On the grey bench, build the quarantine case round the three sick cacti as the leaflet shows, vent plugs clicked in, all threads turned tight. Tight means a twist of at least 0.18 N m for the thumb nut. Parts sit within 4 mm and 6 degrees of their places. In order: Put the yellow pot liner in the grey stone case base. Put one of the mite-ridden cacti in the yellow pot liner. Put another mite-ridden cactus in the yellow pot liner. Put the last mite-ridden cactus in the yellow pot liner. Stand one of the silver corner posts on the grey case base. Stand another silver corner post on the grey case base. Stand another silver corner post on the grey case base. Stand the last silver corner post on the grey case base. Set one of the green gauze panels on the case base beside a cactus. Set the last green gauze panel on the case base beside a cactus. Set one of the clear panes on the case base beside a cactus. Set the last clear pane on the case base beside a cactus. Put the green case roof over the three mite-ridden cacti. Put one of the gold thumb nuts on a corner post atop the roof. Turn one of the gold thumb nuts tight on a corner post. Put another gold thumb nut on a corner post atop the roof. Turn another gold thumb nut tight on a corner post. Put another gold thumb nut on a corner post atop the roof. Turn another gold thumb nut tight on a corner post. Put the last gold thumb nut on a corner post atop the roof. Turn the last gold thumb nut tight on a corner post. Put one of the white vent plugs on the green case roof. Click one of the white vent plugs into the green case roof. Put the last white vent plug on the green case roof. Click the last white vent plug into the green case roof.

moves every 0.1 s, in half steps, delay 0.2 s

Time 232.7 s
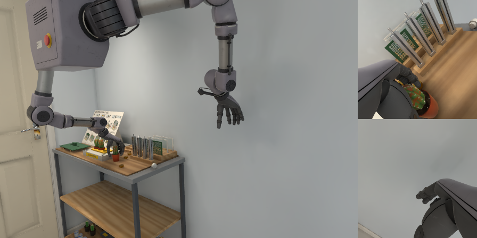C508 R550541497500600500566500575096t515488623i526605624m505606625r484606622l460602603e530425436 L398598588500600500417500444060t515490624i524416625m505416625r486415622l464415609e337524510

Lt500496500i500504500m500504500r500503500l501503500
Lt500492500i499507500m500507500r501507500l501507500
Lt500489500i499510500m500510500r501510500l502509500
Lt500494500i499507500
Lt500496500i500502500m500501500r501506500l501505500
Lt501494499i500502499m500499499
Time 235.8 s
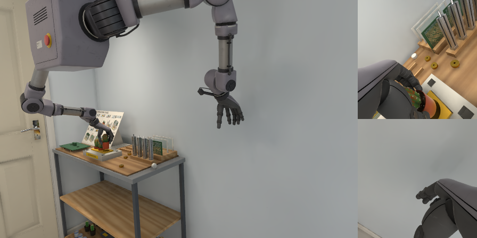C508 R550541497500600500566500575096t515488623i526605624m505606625r484606622l460602603e530425436 L376584610497600501417498444038t515479624i523428625m505425625r487431622l467431609e314511532

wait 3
L500508498504500500500
L500516496508500500500
L500520496506500500500
L500516500
L500514502502500500500
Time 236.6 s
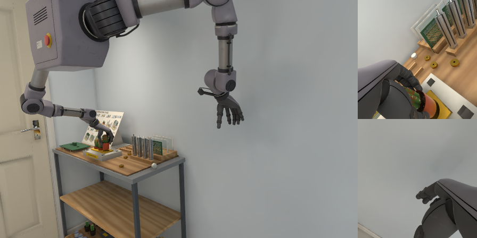C508 R550541497500600500566500575096t515488623i526605624m505606625r484606622l460602603e530425436 L376586610497600504417500444038t515479624i523428625m505425626r487431622l467431609e315512530

L500516500
L500520500
L500524500
L500526500
L500524500
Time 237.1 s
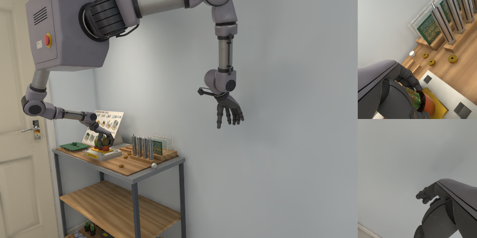C508 R550541497500600500566500575096t515488623i526605624m505606625r484606622l460602603e530425436 L376590610497600505417501444038t515479624i523428625m505425626r487431622l467431609e318514529

L502514500
hold
hold
hold
Lt500495499i500502500m500503499
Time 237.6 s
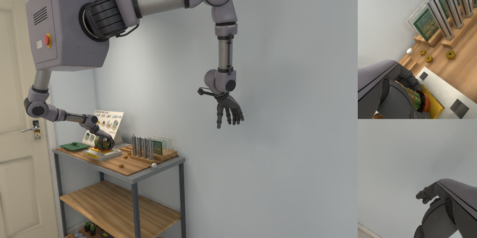C508 R549541497500600500566500575096t515488623i526605624m505606625r484606622l460602603e530425436 L376595610497600505417501444038t515480624i523428625m505425626r487431622l467431609e321516529

Lt501500500i500500501m500501500
Lt500501500i500499500m500499500r500499500l500499500
hold
Lt499500500i500498500m500498500r500498500l500498500
Lt500501500i500498500m500498500r500498500l500498500
L500502500t500505500i501493500m500495500r499494500l499495500
Lt500508500i501490500m500495500r499490500l498490500
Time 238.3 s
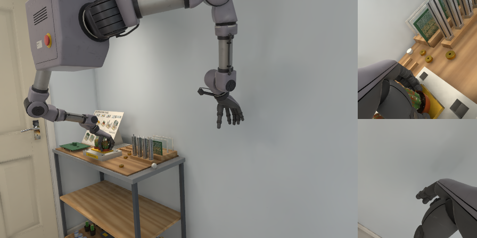C508 R549541497500600500566500575096t515488623i526605624m505606625r484606622l460602603e530425436 L376595610497600505417501444041t515482624i523427625m505424626r487430622l467430609e321516529

Lt500509500i501489500r499490500l498490500
Lt500504500i501491500
Lt501500500
Lt500498500
L500488500i500499500
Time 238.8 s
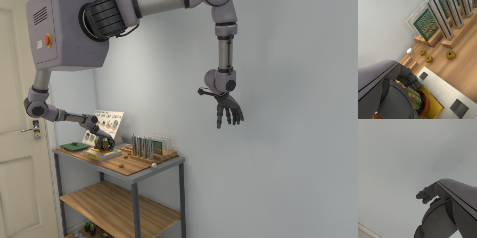C508 R549541497500600500566500575096t515488623i526605624m505606625r484606622l460602603e530425436 L376595610497600505417501444057t515490624i524417625m505418626r486419622l465419610e321516529

L500464500t500499500m500501499
L500440502i500503500
L498428500i500504500
L500432500
L500442500
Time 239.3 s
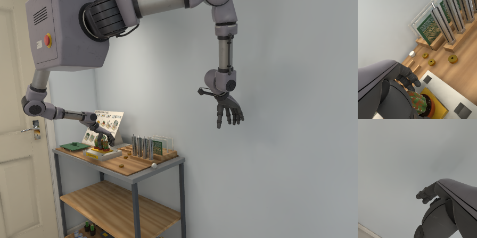C508 R550541497500600500566500575096t515488623i526605624m505606625r484606622l460602603e530425436 L376588610497600506417501444056t515488624i524415625m505419625r486418622l465419609e317513529

L500464500
L500482500
hold
hold
hold
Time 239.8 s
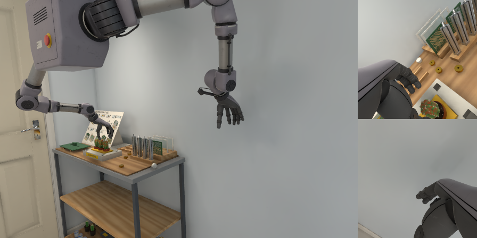C508 R549541497500600500566500575096t515488623i526605624m505606625r484606622l460602603e530425436 L376575610497600505417501444054t515488624i524418625m505419625r486418622l465419609e309507532

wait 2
Lt500503501i500497501m500498501r500501500
Lt500510501i501489502m500492502r501515495l501506500
Lt500518500i502481500m500483501r503535478l506527493
Lt500520498i502482499m500479500r503538458l508542473
Lt500515498i501490499m500482499r501525451l507535456
Li501494498r500509470l503518460
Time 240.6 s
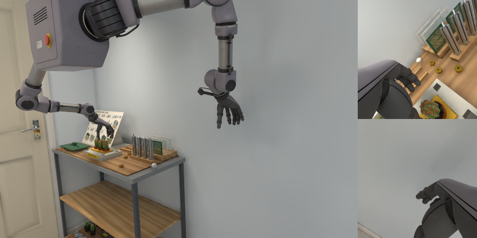C508 R549541497500600500566500575096t515488623i526605624m505606625r484606622l460602603e530425436 L376576609497600505417501444073t515497625i525407627m505411627r487435616l467428609e309507532

Lr500502488
Lr500500495l500499492
L504500498t500499501i500499500m500502500l500499496
L524492492498496498500t500496501i500503500m500505500
L550484484498492498500t500492501i499506500m500508500
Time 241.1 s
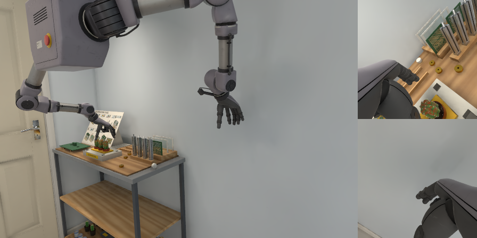C508 R550541497500600500566500575096t515488623i526605624m505606625r484606622l460602603e530425436 L376576609497600505417501444096t515512623i526398626m505394626r489461569l473463562e309507532

L572480478498490498500t500490501i499509500m500510500
L584476475498488498500t500488501i499510500m500511500
L586474473498488498500i499510500m500511500
L586474471498488500500i499510500m500511500
L588474471498488500500t500498498i499509500m500511500
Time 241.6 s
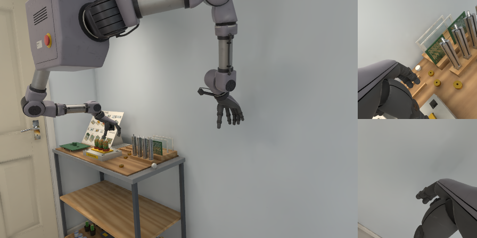C508 R550541497500600500566500575096t515488623i526605624m505606625r484606622l460602603e530425436 L390572605499600504422501438080t515502625i525408626m505405626r489460566l473462560e321517526

L588474471496488498500t500496499i499510500m500512500
L586474473496488498500t500492500i499510500m500512500
L580478475498488498500t500490500i499506500m500507500
L566482478498490498500t500489500i499506500m500505500
L550486482498492500500t500490500m500504500
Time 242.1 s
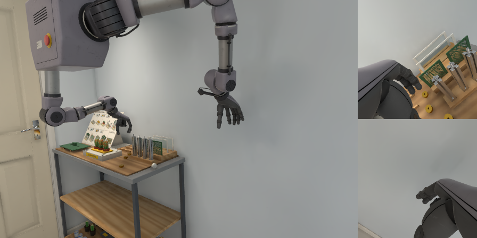C508 R550541497500600500566500575096t515488623i526605624m505606625r484606622l460602603e530425436 L413565597500600501429500429055t515492625i523423626m505423626r489460566l473462560e351527514

L526492492t500500499i500504499m500502499
Lt500496499i500504499m500505499r500500499l500500499
Lt500498500i500500499m500501500r500500499l500500499
Lt500495500i500499500r500499500l500501500
L502502502t500500501r500500501l500500501
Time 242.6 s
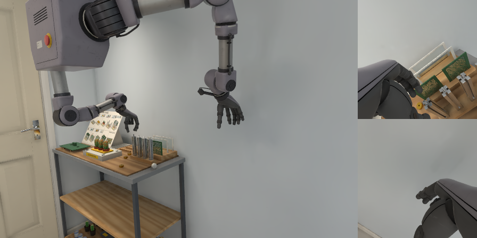C508 R550541497500600500566500575096t515488623i526605624m505606625r484606622l460602603e530425436 L424562594500600500434500425038t515483624i523430625m505429625r489460566l473462560e367527508

L508516510t500496499i500502500m500502499r500500499l500500499
L512534516t500498500i500499500m500499500r500501500l500499500
L510544512i500499500
L504546504r500500501l500500501
L500550500
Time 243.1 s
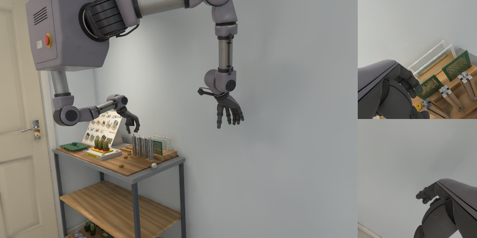C508 R550541497500600500566500575096t515488623i526605624m505606625r484606622l460602603e530425436 L425565595500600500433500425032t515477624i522431625m505431625r489460565l473462559e368527510

L498550500
L500548500
L500540500
L500524500
hold
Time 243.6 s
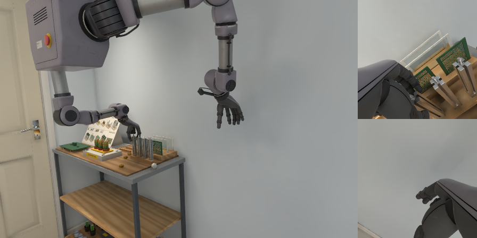C508 R549541497500600500566500575096t515488623i526605624m505606625r484606622l460602603e530425436 L426578596500600500433500425033t515477624i523429625m505429625r489460566l473462560e367527510

hold
Lt500498500i500501500m500502500
Lt500495500i500504500m500505500
Lt500492500i499508500m500508500
Lt500490500i499510500m500505500
Lt500496500i500505500m500505500
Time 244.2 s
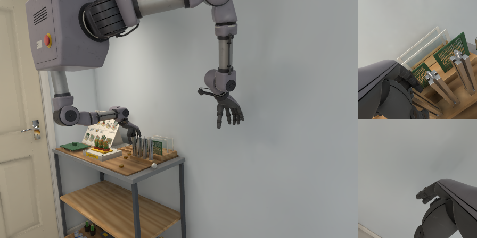C508 R550541497500600500566500575096t515488623i526605624m505606625r484606622l460602603e530425436 L426581596500600500433500425030t515475624i523430625m505431625r489460566l473462560e367527510

Lt500497500i500505500m500505500
Lt501490497i500505498m500506498r500500499l500500499
Lt503477491i499511496m500510495r500500497l500500497
L500496500t503470488i499513495m500512494
L500480500t503474489m500511494r500500497
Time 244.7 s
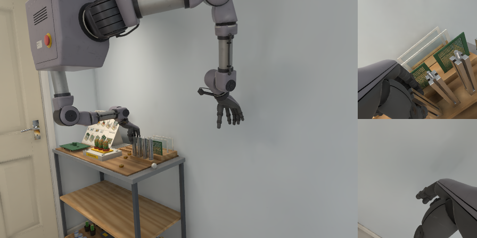C508 R550541497500600500566500575096t515488623i526605624m505606625r484606622l460602603e530425436 L426581596500600500433500425017t515470625i522438626m505438626r489460566l473462560e367527510

L500462502t503474489i499515495m500513494r500500497l500500498
L500456502t503475490l500500498
L500462500i499514495m500512495r500500497l500500498
L500476500t503476490r500500497l500500498
Lt503477492i499513496m500511496l500499498
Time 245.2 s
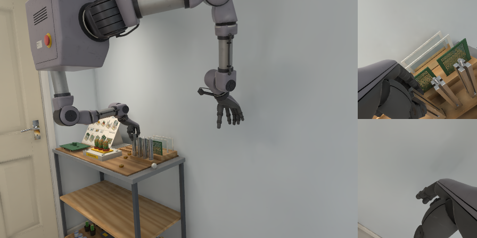C508 R549541497500600500566500575096t515488623i526605624m505606625r484606622l460602603e530425436 L426575596500600500433500425014t515467624i522438625m505438625r489460561l473462556e367527510

Lt503479492i499512496m500510496r500499497l500499498
Ll500499498
L498498502t502481493i499511496m500509496l500499498
L478490516t502482494r500499499
L454482532502500500500i499510497l500499499
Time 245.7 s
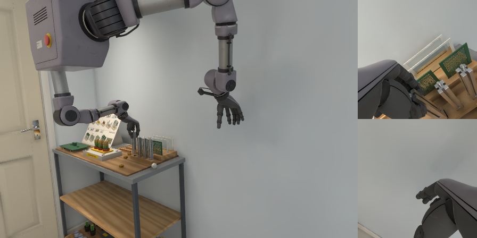C508 R550541497500600500566500575096t515488623i526605624m505606625r484606622l460602603e530425436 L426572596500600500433500425014t515467624i522438625m505438625r488459557l473461552e367527510

L434476546r500499499l500499499
L424474554502500498500r500499499
L420476557
L418480557502500500500
L418484557502500500500
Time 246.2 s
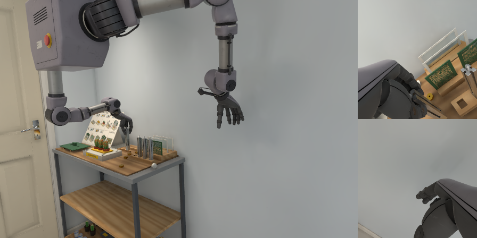C508 R550541497500600500566500575096t515488623i526605624m505606625r484606622l460602603e530425436 L411567606501600501433501425015t515468624i522438625m505439625r488458556l472460551e352527520

L416490557502500500500
L414494559
L414498559502500498500
L416500557504502498500
L418500557
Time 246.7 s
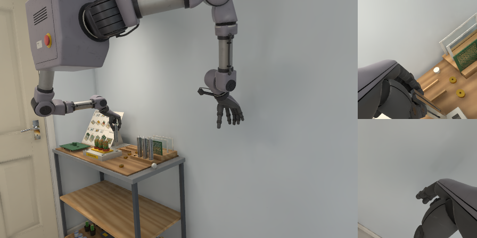C508 R549541497500600500566500575096t515488623i526605624m505606625r484606622l460602603e530425436 L389564622501600503433502426015t515468624i522438625m505439625r488457556l472460551e325516537

L418502557502500500500
L416504559
L420510553502500500500
L426516550504500500500
L442518540
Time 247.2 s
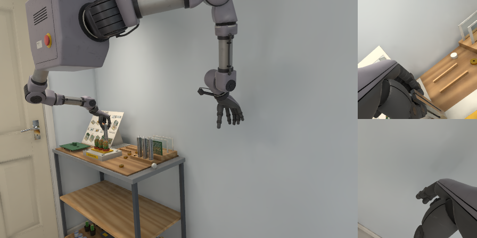C508 R549541497500600500566500575096t515488623i526605624m505606625r484606622l460602603e530425436 L367565637502600504433504426015t515468624i522438625m505439625r488457556l472460551e309500549

L458518530
L478510518
hold
L500500500
hold
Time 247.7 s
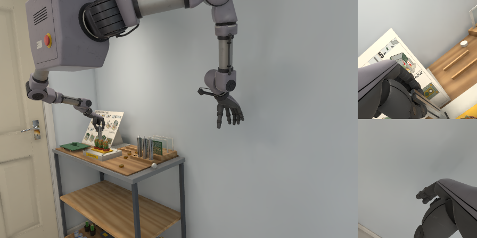C508 R550541497500600500566500575096t515488623i526605624m505606625r484606622l460602603e530425436 L355569646502600506433506426015t515468624i522438625m505439625r488457556l472460551e309495554

hold
L502506502
L504514502
L504518500
L500518500
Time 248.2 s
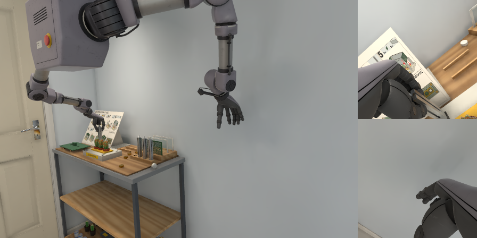C508 R549541497500600500566500575096t515488623i526605624m505606625r484606622l460602603e530425436 L355570646502600506433506426015t515468624i522438625m505439625r488457556l472460551e309496554

L500510500
L500512496t503480493i499511496m500508497
L500514494
L500516496t503479493i499512496m500509497
L500520494t503478492m500510496
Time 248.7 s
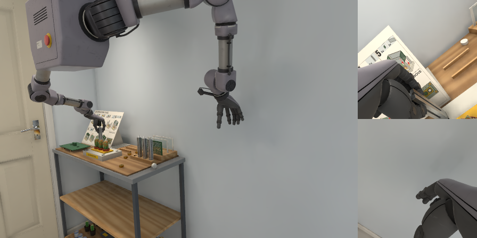C508 R549541497500600500566500575096t515488623i526605624m505606625r484606622l460602603e530425436 L355572646502600506433506426014t515468624i522438625m505439625r488457556l472460551e311498554

L498522492t504477492i499513496
hold
L498518492
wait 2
L498512492
L498506492
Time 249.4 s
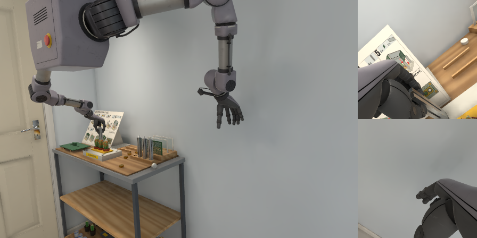C508 R549541498500600500566500575096t515488623i526605624m505606625r484606622l460602603e530425436 L356572647502600507433506426014t515467624i522438625m505439625r488457556l472460551e312499554

L498502494
L498498496t503478492m500509497
L498500498
L500502500t502479493i499512496m500508497
L500504502t502480493
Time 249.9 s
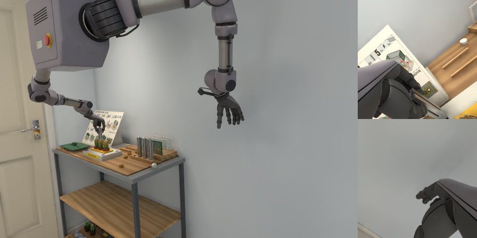C508 R550541497500600500566500575096t515488623i526605624m505606625r484606622l460602603e530425436 L355572646502600506433506426014t515468624i522438625m505439625r488457556l472460551e311498554

L500502504t502481494i499511496
L498500500t502482494m500507497
L498498498i499510496
L500500496t502483494
hold
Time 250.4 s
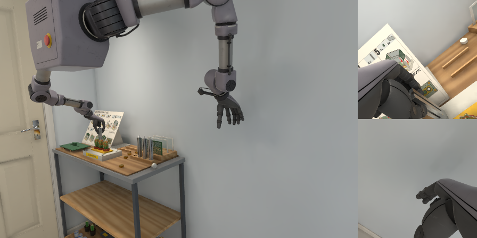C508 R550541497500600500566500575096t515488623i526605624m505606625r484606622l460602603e530425436 L355573646502600506433506426015t515468624i522438625m505439625r488457556l472460551e312499554

L504500500t503482494
L504500502t503480493i499511497m500508497
L502500504t503479492i499512496
L498500502
L498502500
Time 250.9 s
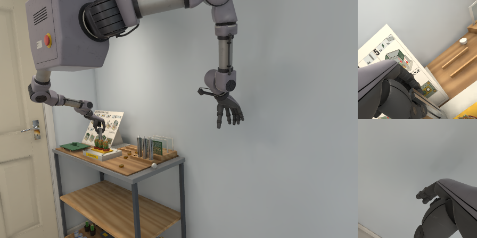C508 R550541497500600500566500575096t515488623i526605624m505606625r484606622l460602603e530425436 L356573646502600506433506426015t515468624i522438625m505439625r488457556l472460551e312499554

L498504498t502480493i499512496
L500504498500500498500
hold
hold
hold
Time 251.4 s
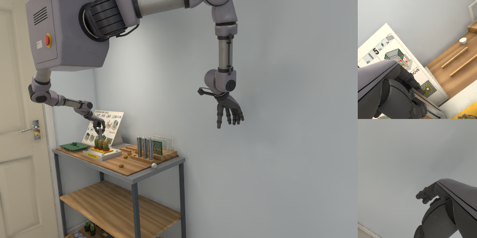C508 R550541497500600500566500575096t515488623i526605624m505606625r484606622l460602603e530425436 L355574646502600506433506426014t515468624i522438625m505439625r488457556l472460551e312499554

L500510500t503481494i499511496
L500522498502500500500
L500528498
L500526498502502500500t502486496i499508498m500506498
L500514500t500495498i500503499m500502499
L500506498502500500500t500500499i500499500m500499500
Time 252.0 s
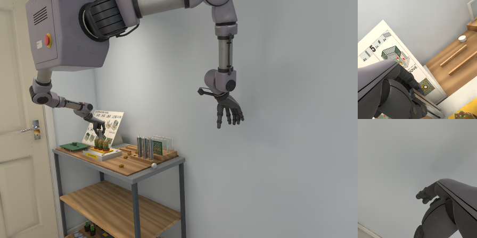C508 R550541497500600500566500575096t515488623i526605624m505606625r484606622l460602603e530425436 L355578645502600507433507426015t515468624i522438625m505439625r488457556l472460551e314501553

Lt500501500
L500502498i500499500m500499500
Lt500501500i500499500m500499500
Lt500502500i500497500m500497500
Lt500506500i501494500m500494500r500501503l500501502
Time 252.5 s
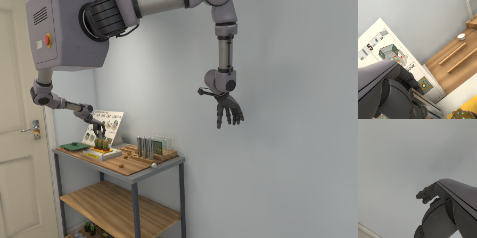C508 R550541497500600500566500575096t515488623i526605624m505606625r484606622l460602603e530425436 L355579646502600508432508427018t515470624i522437626m505437625r488457556l472460551e315502553

Lr500502506l500501504
Lr500502508l500501505
Lt500501500i500499500l500501505
Lr500501504l500501504
L500496500r500500503l500501504
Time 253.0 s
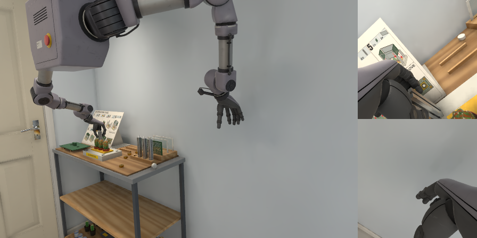C508 R550541497500600500566500575096t515488623i526605624m505606625r484606622l460602603e530425436 L355579646502600508432508427030t515476624i522431626m505431626r489459561l473461554e315502553

L498472500
L498444500
L500424500
L508424494498500500500t500501500i500499500m500498500
L530446476494498500500
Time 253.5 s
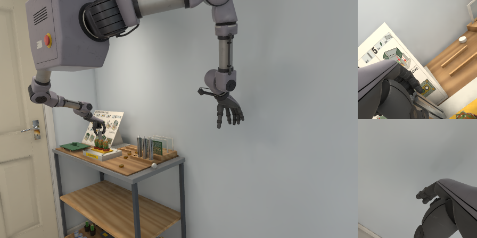C508 R550541497500600500566500575096t515488623i526605624m505606625r484606622l460602603e530425436 L355573646502600508432508427030t515476624i522430626m505431626r489460566l473462559e311499553

L550470460490498502500
L554492456488498502500t500501500
L544498466490498502500
L522500482
hold
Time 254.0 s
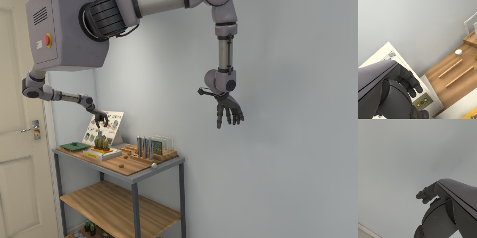C508 R550541497500600500566500575096t515488623i526605624m505606625r484606622l460602603e530425436 L364561638501600502433502426033t515477624i523430626m505429626r489460566l473462560e305493552

L500500500
hold
hold
B495496500
B484488500
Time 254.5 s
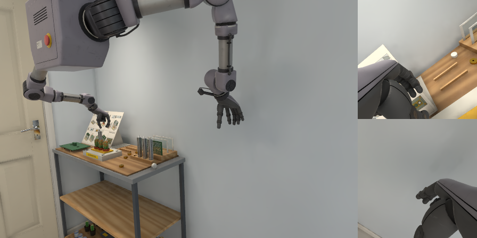C508 R550541497500600500566500575096t515488623i526605624m505606625r484606622l460602603e530425436 L367561636500600500434500425033t515477624i523430626m505429626r489460566l473462560e306495552

B471478500
B461471500
B458468500
B460469500
B466474500
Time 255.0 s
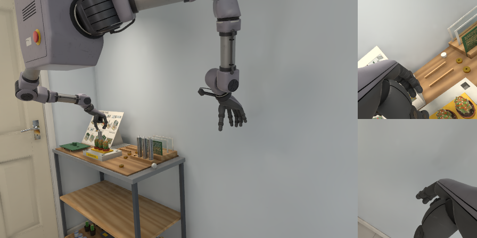C508 R548541481500600500566500575096t515488623i526605624m505606625r484606622l460602603e529425423 L365562620500600500434500425033t515477624i523429626m505429626r489460566l473462560e305495538

B478484500
hold
hold
hold
hold
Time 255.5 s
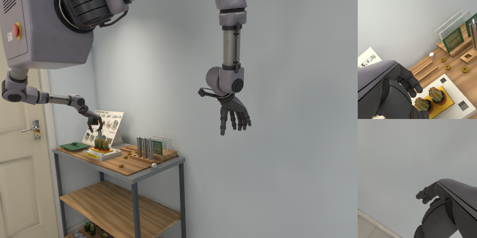C508 R547541465500600500566500575096t515488623i526605624m505606625r484606622l460602603e528425404 L364562604500600500434500425033t515477624i523429626m505429626r489460566l473462560e304495519

hold
hold
L532500492
L564500482
L592500475
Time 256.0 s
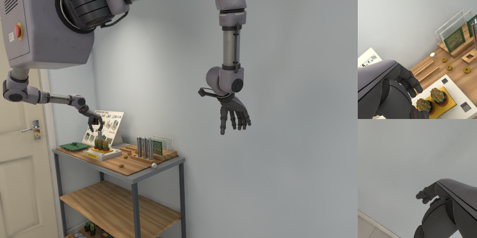C508 R547541466500600500566500575096t515488623i526605624m505606625r484606622l460602603e528425405 L365561605500600500434500425033t515477624i523430626m505429626r489460566l473462560e304495520

L598500473
L604500471
L606500471
L604500473
L604500473
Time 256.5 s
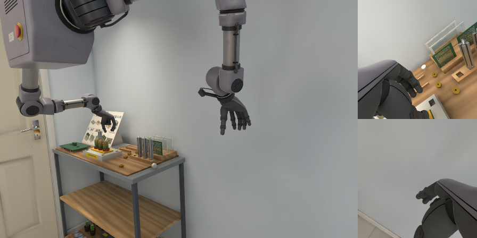C508 R547541466500600500566500575096t515488623i526605624m505606625r484606622l460602603e528425405 L389561598500600500434500425033t515477624i523429626m505429626r489460566l473462560e323513514

L604500471
L604500471
L602500473
L596500473
L582500477
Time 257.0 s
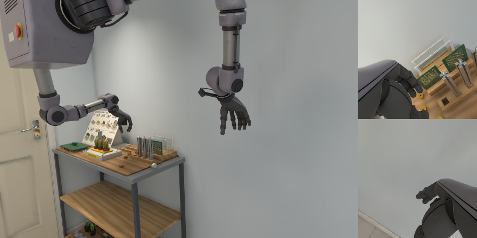C508 R547541466500600500566500575096t515488623i526605624m505606625r484606622l460602603e528425405 L417561590500600500434500425033t515477624i523429626m505429626r489460566l473462560e354524506

L562500482
L534500490
hold
hold
hold
